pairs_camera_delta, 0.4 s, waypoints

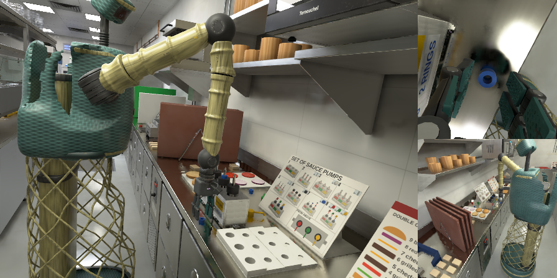R -26 303 1106, -11 97 20, -89 -1 -45, 47. Base. Camera 544, 11 -98 -19

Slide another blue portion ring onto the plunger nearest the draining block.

position x=-1 y=+16 z=+3 rotation rx=+0.0 ry=+0.1 rz=-0.1 | base forward=+0 left=+0 turn_left=+0.0
